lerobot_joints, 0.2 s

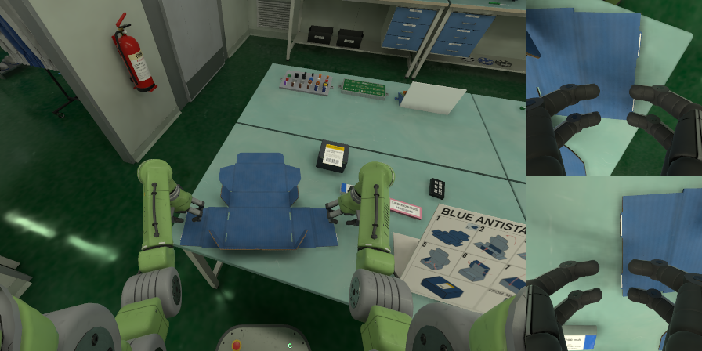R joints 15 -9 56 54 53 -127 -58, 494 -275 865, 0 14 -99, 1 99 14, 30, tips 19 -23 130, 18 23 131, -18 23 130, -18 -23 130. L joints 14 -2 42 64 57 -134 -53, 502 266 865, 0 -14 -99, 2 99 -14, 31, tips 19 23 131, 18 -23 131, -18 -23 131, -18 23 131. Torso joints 766. Base. Head 0 52. Camera 109 0 1606, 62 0 -79, 0 -100 0
{"right_j1.pos": 15.3, "right_j2.pos": -9.4, "right_j3.pos": 56.0, "right_j4.pos": 53.5, "right_j5.pos": 53.3, "right_j6.pos": -127.4, "right_j7.pos": -57.8, "right_grip.pos": 24, "right_thumb_x.pos": 18.7, "right_thumb_y.pos": -22.9, "right_thumb_z.pos": 130.5, "right_index_x.pos": 18.4, "right_index_y.pos": 22.8, "right_index_z.pos": 130.6, "right_middle_x.pos": -18.4, "right_middle_y.pos": 22.9, "right_middle_z.pos": 130.4, "right_ring_x.pos": -18.4, "right_ring_y.pos": -22.6, "right_ring_z.pos": 130.5, "left_j1.pos": 13.8, "left_j2.pos": -2.3, "left_j3.pos": 42.0, "left_j4.pos": 64.0, "left_j5.pos": 57.4, "left_j6.pos": -133.6, "left_j7.pos": -53.3, "left_grip.pos": 24, "left_thumb_x.pos": 18.8, "left_thumb_y.pos": 23.2, "left_thumb_z.pos": 130.7, "left_index_x.pos": 18.4, "left_index_y.pos": -23.4, "left_index_z.pos": 131.0, "left_middle_x.pos": -18.4, "left_middle_y.pos": -23.2, "left_middle_z.pos": 130.7, "left_ring_x.pos": -18.4, "left_ring_y.pos": 23.1, "left_ring_z.pos": 131.2, "t1.pos": 766.2, "forward.pos": 0.0, "left.pos": 0.0, "turn_left.pos": 0.0, "pan.pos": 0.1, "tilt.pos": 51.7}

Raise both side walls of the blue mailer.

{"right_j1.pos": 15.0, "right_j2.pos": -9.7, "right_j3.pos": 56.0, "right_j4.pos": 53.7, "right_j5.pos": 53.1, "right_j6.pos": -127.2, "right_j7.pos": -57.6, "right_grip.pos": 24, "right_thumb_x.pos": 18.7, "right_thumb_y.pos": -22.8, "right_thumb_z.pos": 130.5, "right_index_x.pos": 18.4, "right_index_y.pos": 23.1, "right_index_z.pos": 130.9, "right_middle_x.pos": -18.4, "right_middle_y.pos": 23.3, "right_middle_z.pos": 130.9, "right_ring_x.pos": -18.4, "right_ring_y.pos": -22.8, "right_ring_z.pos": 130.6, "left_j1.pos": 13.9, "left_j2.pos": -2.7, "left_j3.pos": 42.1, "left_j4.pos": 64.2, "left_j5.pos": 57.4, "left_j6.pos": -133.6, "left_j7.pos": -53.5, "left_grip.pos": 24, "left_thumb_x.pos": 18.8, "left_thumb_y.pos": 23.2, "left_thumb_z.pos": 131.0, "left_index_x.pos": 18.4, "left_index_y.pos": -23.5, "left_index_z.pos": 130.9, "left_middle_x.pos": -18.4, "left_middle_y.pos": -23.1, "left_middle_z.pos": 130.6, "left_ring_x.pos": -18.4, "left_ring_y.pos": 22.8, "left_ring_z.pos": 131.3, "t1.pos": 766.1, "forward.pos": -0.2, "left.pos": 0.0, "turn_left.pos": 0.0, "pan.pos": 0.2, "tilt.pos": 51.7}
